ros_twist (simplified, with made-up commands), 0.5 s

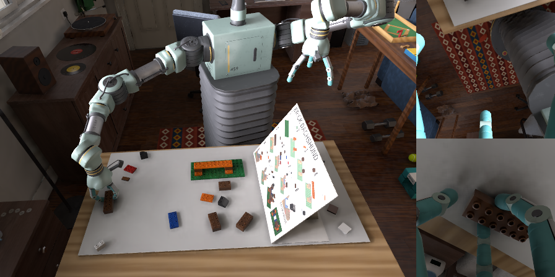R 415 -671 33, 0 0 -100, 100 -5 0, 45, tips 0 -45 147, 21 9 150, -22 9 150. L 341 175 353, 0 0 -100, 0 -100 0, 142, tips 0 82 147, 71 -41 147, -71 -41 147. Base. Camera 1138 -413 906, -71 16 -68, 26 96 -5

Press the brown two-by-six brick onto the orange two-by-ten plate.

right_twist: {linear: {x: -0.009, y: 0.100, z: 0.075}, angular: {x: 0.00, y: 0.00, z: 0.32}}
right_gripper: {position: 0.030}
right_thumb: {thumb_x: 0.000, thumb_y: 0.000, thumb_z: 0.000}
right_index: {index_x: 0.000, index_y: 0.000, index_z: 0.000}
right_middle: {middle_x: 0.000, middle_y: 0.000, middle_z: 0.000}
left_twist: {linear: {x: 0.000, y: 0.000, z: 0.000}, angular: {x: 0.00, y: 0.00, z: 0.00}}
left_gripper: {position: 0.142}
left_thumb: {thumb_x: 0.000, thumb_y: 0.000, thumb_z: 0.000}
left_index: {index_x: 0.000, index_y: 0.000, index_z: 0.000}
left_middle: {middle_x: 0.000, middle_y: 0.000, middle_z: 0.000}
cmd_vel: {linear: {x: 0.000, y: 0.000}, angular: {z: 0.000}}
